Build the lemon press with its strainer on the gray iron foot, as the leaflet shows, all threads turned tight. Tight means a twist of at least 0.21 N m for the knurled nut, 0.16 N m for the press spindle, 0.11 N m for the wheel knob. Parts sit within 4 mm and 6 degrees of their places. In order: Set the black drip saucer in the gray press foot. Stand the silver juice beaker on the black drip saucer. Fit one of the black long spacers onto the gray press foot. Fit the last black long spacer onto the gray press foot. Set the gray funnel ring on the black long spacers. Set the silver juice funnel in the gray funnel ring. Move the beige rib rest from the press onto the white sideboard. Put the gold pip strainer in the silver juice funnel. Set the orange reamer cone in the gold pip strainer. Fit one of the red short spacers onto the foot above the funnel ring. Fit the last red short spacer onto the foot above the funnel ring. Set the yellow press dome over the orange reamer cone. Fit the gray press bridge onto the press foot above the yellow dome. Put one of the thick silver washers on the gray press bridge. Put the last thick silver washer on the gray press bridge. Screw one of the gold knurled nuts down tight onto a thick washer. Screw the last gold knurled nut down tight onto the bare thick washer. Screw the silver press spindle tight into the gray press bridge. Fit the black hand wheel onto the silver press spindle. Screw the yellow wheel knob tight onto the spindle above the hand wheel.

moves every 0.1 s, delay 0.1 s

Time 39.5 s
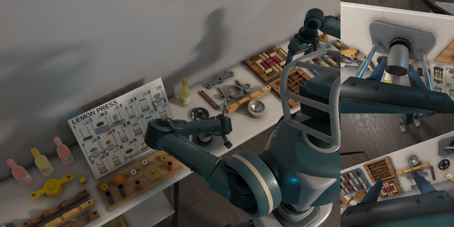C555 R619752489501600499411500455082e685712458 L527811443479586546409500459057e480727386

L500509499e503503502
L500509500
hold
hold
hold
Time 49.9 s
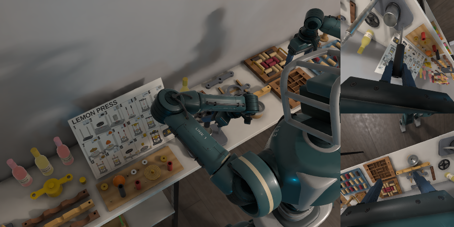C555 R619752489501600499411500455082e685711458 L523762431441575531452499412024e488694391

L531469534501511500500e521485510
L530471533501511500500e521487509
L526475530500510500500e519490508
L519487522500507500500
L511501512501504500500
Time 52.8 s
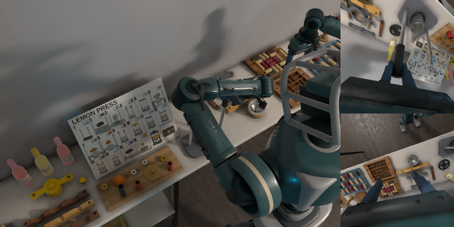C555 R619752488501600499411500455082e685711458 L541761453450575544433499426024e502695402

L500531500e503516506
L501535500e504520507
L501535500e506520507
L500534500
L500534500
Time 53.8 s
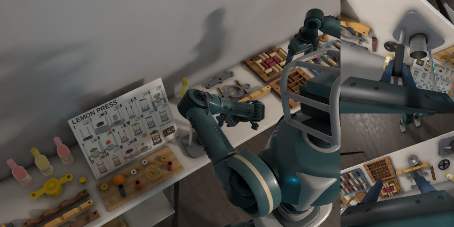C555 R619752489501600499411500455082e685712458 L542800452450575544433499426024e508718408

L500532500
L500528499
L500521500e502520498
L500515500e498519496
L500511500e497515496
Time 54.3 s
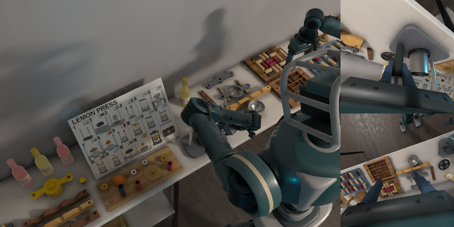C555 R619752489501600499411500455082e685711458 L542814452450575544433499426024e510729408

hold
L500501500
hold
hold
L500501500500500500517
hold
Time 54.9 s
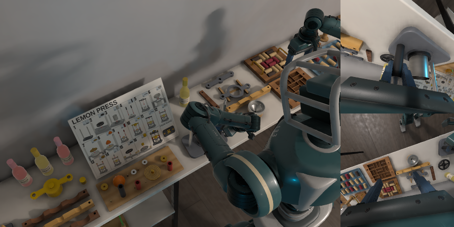C555 R619752488501600499411500455082e685712458 L542815452450575544433499426024e510731407

hold
L500499500
hold
hold
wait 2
L505495495
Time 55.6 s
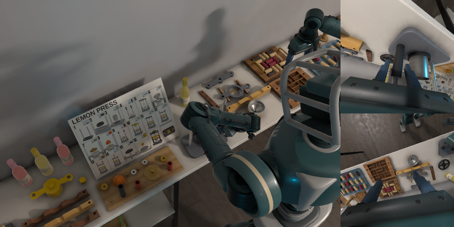C555 R619752489501600499411500455082e685712458 L542815452450575544433499426041e510731407

L511489489
L517484483
L517482478500498500516
L501486471500493500500e496496499
L480492466500488500500e484497494
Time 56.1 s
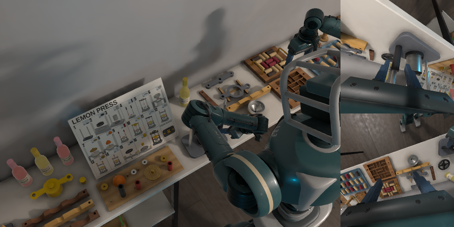C555 R619752489501600499411500455082e685712458 L548808445450575544433499425046e511730408

L465496463500484500500e473500488
L459499462499482500500e470504484
L458500462499482500500e468503481
L458501462500482500500e468502479
L457501461500481501500e467502476
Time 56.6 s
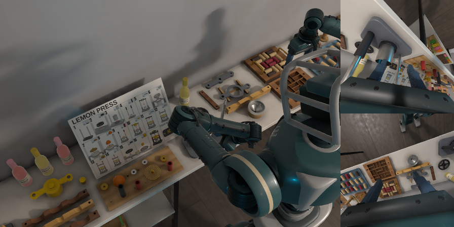C555 R619752489501600499411500455082e685711458 L529806423439575526460499408057e494730398

L457500462500481501500e466499473
L456499463500481500500e466496469
L456499465500482500500e467494466
L454500467499482500500e468491463
L453499471499482500500e471489461
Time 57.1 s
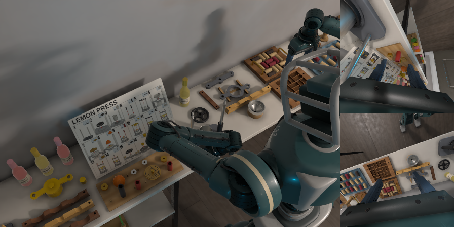C555 R619752489501600499411500455082e685711458 L507806404434575505491499400057e479729384

L451498474500481501500e471494453
L450498476500481501500e475499449
L449498479500482500500e481494453
L448497481500482500500e485488458
L449497483500482500500
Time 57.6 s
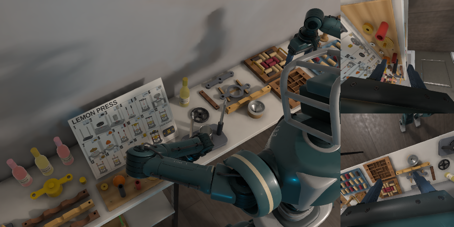C555 R619752488501600499411500455082e685711458 L478805389437575480529499404057e464723355

L448497483500482500500
L449497484500482501500
L450497484500482501500e497493479
L452497485500483500500e498493484
L457497487500485500500e499496489
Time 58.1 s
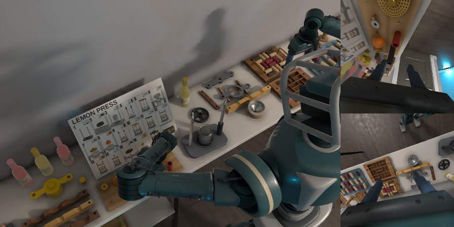C555 R619752488501600499411500455082e685712458 L450804379447574459560499420057e462720341

L468497490500489500500
L479498493500492500500
L490500497
hold
hold
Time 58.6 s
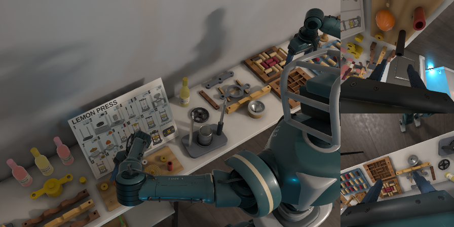C555 R619752489501600499411500455082e685712458 L437803375454574451572499431057e462719339

hold
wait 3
L500506500500500501488
L500513499
L499517499
L500519500
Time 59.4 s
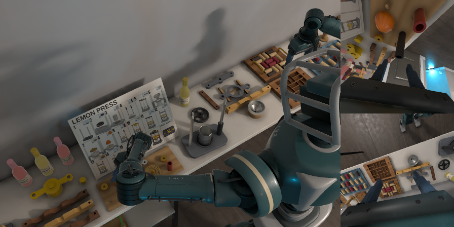C555 R619752489501600499411500455082e685712458 L437805374453574451572499430046e462721340

L500519500
L500519500e502514504
L500517500
L500514499
L500507500
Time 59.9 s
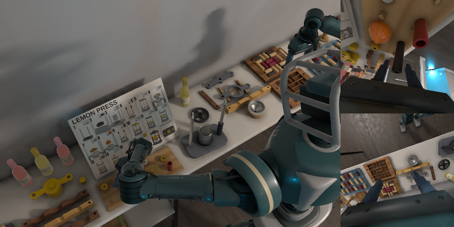C555 R619752489501600499411500455082e685711458 L437815374453574451572499430045e463727343

hold
hold
L500500500500500500468
hold
hold
hold
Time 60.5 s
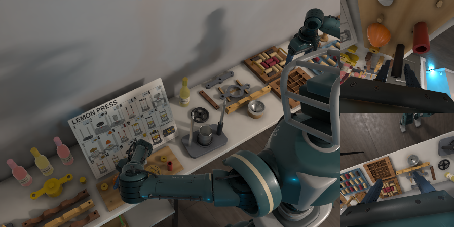C555 R619752489501600499411500455082e685711458 L437817374453574451572499430030e463728343

hold
hold
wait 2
L500492500
L501482501500501500500
L506474506500507500500
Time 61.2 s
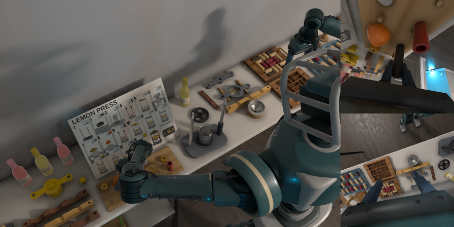C555 R619752489501600499411500455082e685711458 L437816374453574451572499430023e463727343

L511469512500514500500
L516468517500521500500
L520469520499525500500
L522470522499526500500e499485495
L522470523500527500500
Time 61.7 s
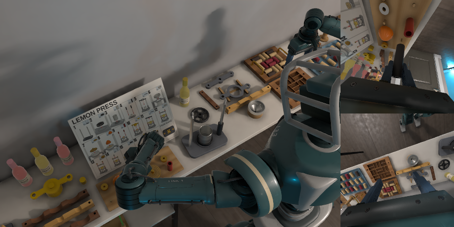C555 R619752488501600499411500455082e685711458 L445798383440574470543499410023e462718336

L522471522500527500500
L524471522500527500500
L525471523500526500500
L525473523500526500500e501489495
L526474524500527500500e501488496
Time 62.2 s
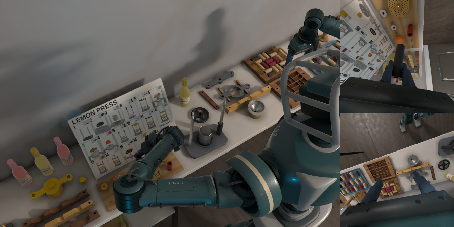C555 R619752488501600499411500455082e685711458 L457784394433574500498499400023e462714332

L528473525500527500500
L528474525500526500500
L528476524500527500500
L530477525500527500500
L531477525500527500500e501489501
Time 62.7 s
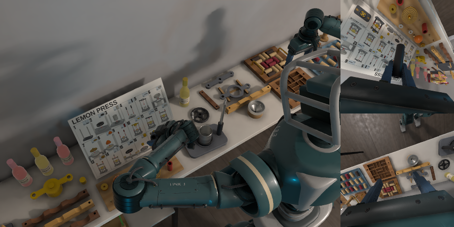C555 R619752489501600499411500455082e685712458 L473768410444575536445499416023e462708330

L532478525500527500500e501487502
L533478525500527500500
L533478525500527499500
L533478524500527499500
L533478524501527500500
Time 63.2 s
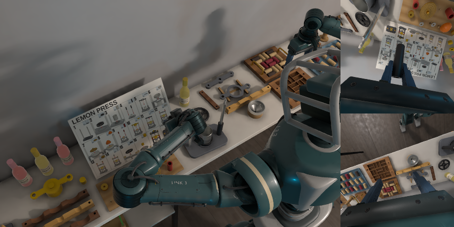C555 R619752489501600499411500455082e685711458 L491756424469575559411499454023e463702333

L534478523501527500500e503486509
L533478523500527500500
L531480520500525500500
L522492514500518500500
L512504508500510500500
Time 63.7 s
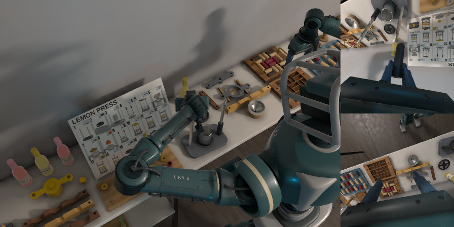C555 R619752489501600499411500455082e685712458 L508745436500575567400500501023e464696339

L505506503
hold
L500500499500500500500
hold
hold
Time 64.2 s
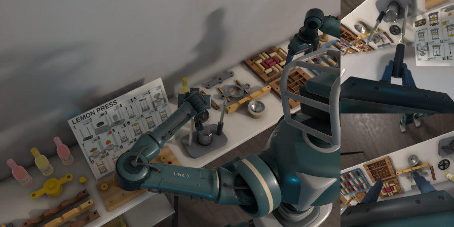C555 R619752489501600499411500455082e685712458 L510746437504575566400500506023e464697340

hold
hold
L500505500
L500509501
L500512501
L500514500
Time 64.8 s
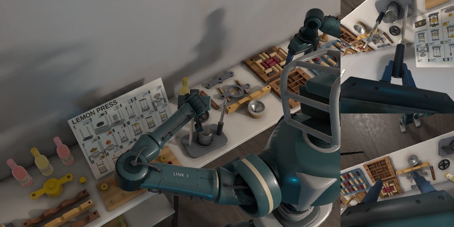C555 R619752489501600499411500455082e685712458 L510749437504575566400500506023e464698340

L500515500
L500516500
L500514500
L500511500
L500509500e500500502
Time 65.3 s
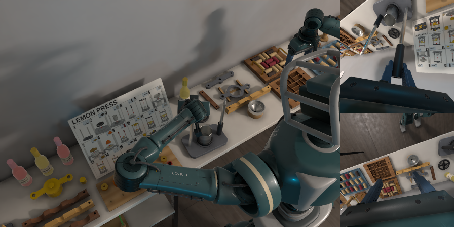C555 R619752489501600499411500455082e685712458 L510757437504575566400500506023e463702342

L500507500
L500504500
hold
hold
hold
L500507500
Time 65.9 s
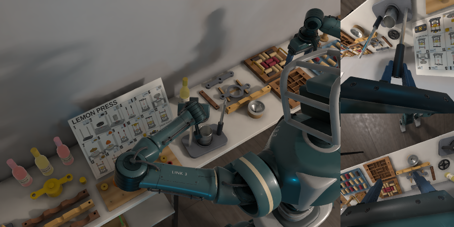C555 R619752489501600499411500455082e685712458 L510760437504575566400500506023e463702342

L500516500
L500525500
L500531500
L500534500
L500534500
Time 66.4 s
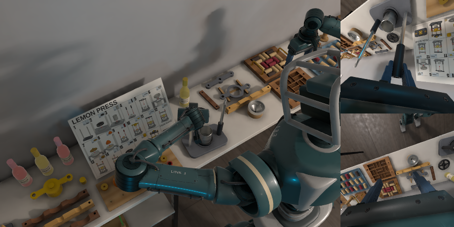C555 R619752489501600499411500455082e685712458 L511772437504575566400500507023e462710345

L500534500e500518507
L500535499e500517508
L500534499
L500533500
L499534500
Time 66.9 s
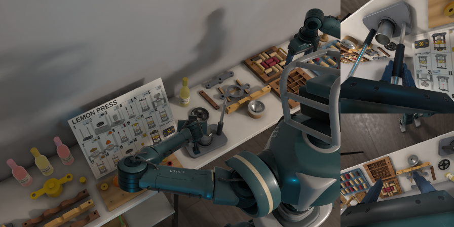C555 R619752489501600499411500455082e685712458 L511789437505575566400500507023e462718348

L500535500
L500533500
L500533499
L500527499e505516505
L500521500
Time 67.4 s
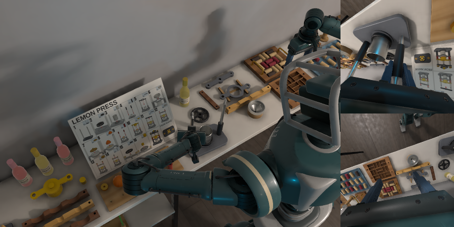C555 R619752489501600499411500455082e685712458 L511808437505575566400500507023e464731350

L500516500
L500511500
L500505500
hold
hold
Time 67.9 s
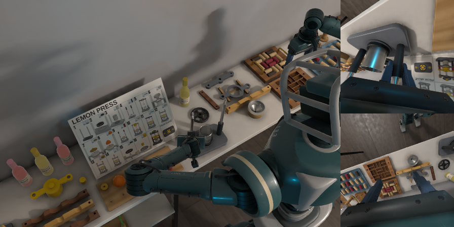C555 R619752488501600499411500455082e685712458 L511815436505575566400500507023e466735352

L500501500500500500517
hold
hold
hold
hold
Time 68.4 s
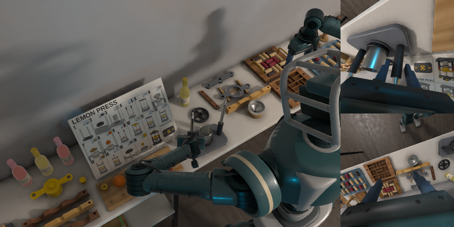C555 R619752489501600499411500455082e685712458 L511815436505575566400500507040e466735352

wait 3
R495507502500498500518 L499495492
R490515506500495500500 L498489484
R482524509500492500500 L497484477
R476532512500490500500 L496480472499499500500
R473537514500489500500 L489475473495496499500
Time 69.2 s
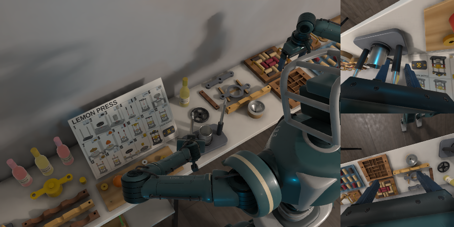C555 R612762492501600499416500445100e679714462 L510809427504575566400500506040e463731342

R471540516500488500500e474507516 L481471476492493498500e494468475
R471541516501487500500 L475469479489490497500
R471540516501487500500 L472467481487488496500
R470541516500487501500 L470466481486487496500
R470541516500487501500 L470466481486487496500
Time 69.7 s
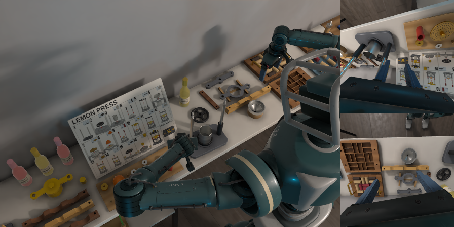C555 R596784500501600499432500427100e663720470 L496791415497587550401505487040e462715328

R471541516501487500500 L470465481486487496500
R471540515501487500500 L471465482486487496500
R470540516501487501500e462516505 L470465481486487496500
R470540516501487501500 L470464481486487496500
R472537516501488500500 L471464481486488496500
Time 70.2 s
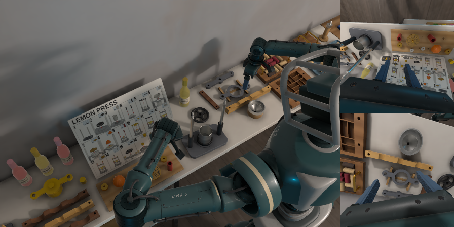C555 R581805508501600499450500414100e646728473 L482774406495596528407506464040e464710319

R475534514500489500500 L471464481486488496500e502487500
R481526510500492500500 L471464481486487496500
R488516507501495501500 L473466483487488497500
R494507504 L480475487490491498500
L487483492494494498500
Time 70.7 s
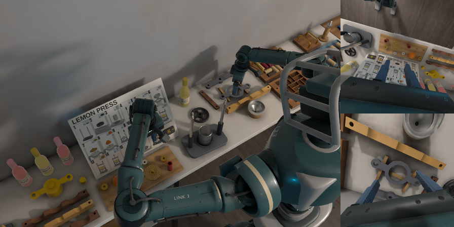C555 R571819513501600500464500407100e627738471 L467755395499600502418501443040e465703319

R500500500500500500500 L493491496497497499500
hold
L500500500
hold
hold
R499506500
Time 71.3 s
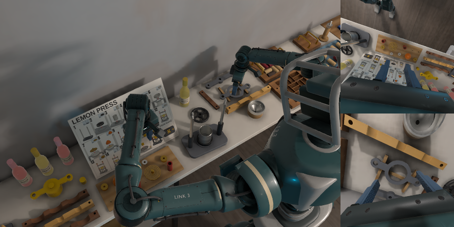C555 R571819513501600500464500407100e627738471 L465752394500600500420500441040e465703319

R499514500
R499518500
R500518500
R500516499
R500513500
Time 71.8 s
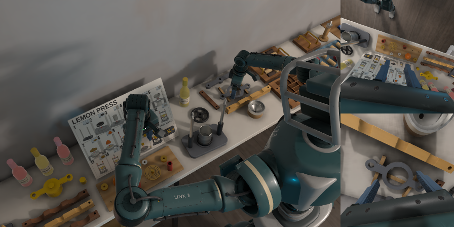C555 R570827513501600500464500407100e623742469 L465752394500600500420500441040e465703319

R500507500
R500503500
R500501500500500500472
hold
hold
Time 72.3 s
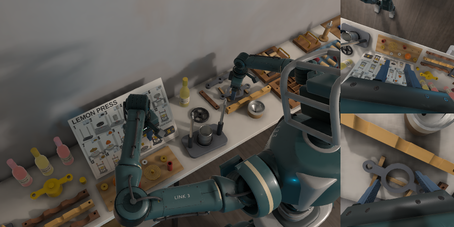C555 R570829513501600500464500407087e622743468 L465752394500600500420500441040e465703319

hold
hold
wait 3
R500492500
R499482499
R496470495e512481508
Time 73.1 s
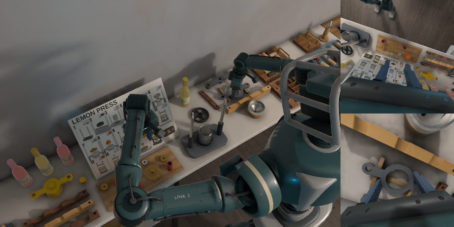C555 R570827513501600500464500407083e624742470 L465753394500600500420500441040e465703319

R492463488
R488458481
R485457476500501500500
R484456475
R484455474e502476505
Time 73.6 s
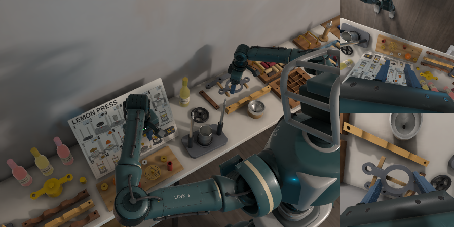C555 R566808505501600500463500407083e630732473 L465753394500600500420500441040e465703319

R484455474
R484456474
R484455475
R484456474
R482458473
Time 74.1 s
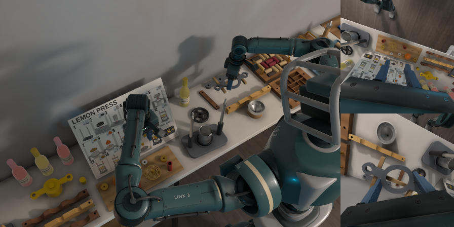C555 R556781490501600500463501407083e629719475 L465752394500600500420500441040e465703319

R481460470500501500500
R479465466e482480497
R477471463 Le500500501
R475476460e473487494
R473481458
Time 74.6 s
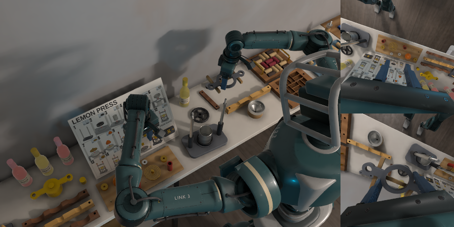C555 R545762472501600501462501408083e618709473 L465752394500600500420500441040e465703319

R473489456
R471491456500501500500
R473494457
R476496462
R484503475
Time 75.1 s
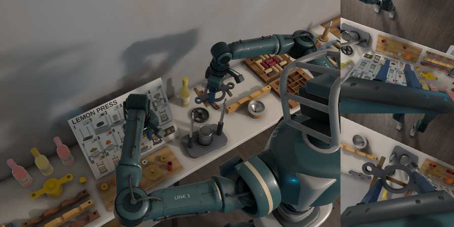C555 R531757448501600501461501408083e601707466 L465752394500600500420500441040e465704319

R492509487
R498508496
hold
hold
R500500500
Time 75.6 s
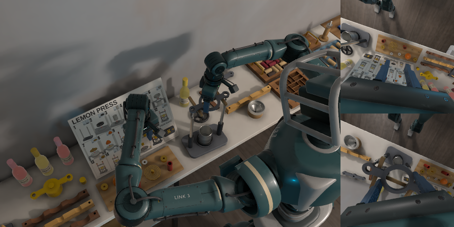C555 R528759442501600501461501408083e599709465 L465752394500600500420500441040e465704319

hold
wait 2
R500503499499502500500
R501506499499504500500
R501510499500503500500
R501513499
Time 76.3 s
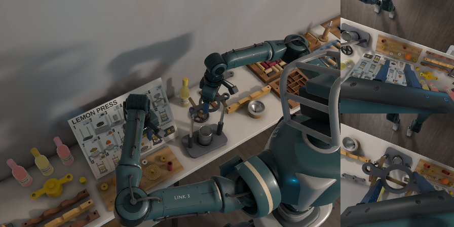C555 R528761442501600500458500409083e599710465 L465752394500600500420500441040e465704319

R500515499500501500500
R500516500
R500514500
R500512500
R500510500
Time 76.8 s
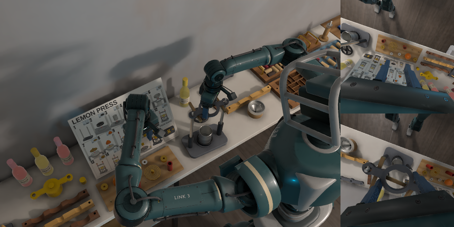C555 R528770442501600500457500410083e599715465 L465752394500600500420500441040e465704319

R500508500
R500505500
hold
hold
hold
R500507500
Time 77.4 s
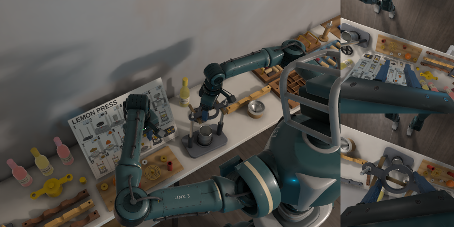C555 R528772442501600500457500410083e599716465 L465752394500600500420500441040e465704319

R500516500
R500526500
R500532500e499513499
R500536500
R500535500
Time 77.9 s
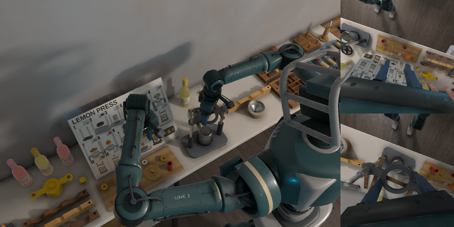C555 R528785442501600500457501410083e598723465 L465753394500600500420500441040e465704319

R500535500
R500534500
R500528500
R501523500
R500516500
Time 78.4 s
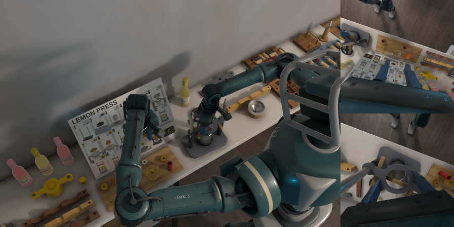C555 R528801442501600500457500410083e598731463 L465752394500600500420500441040e465704319

R500511500
R500505500
R500502500
hold
hold
R500500500
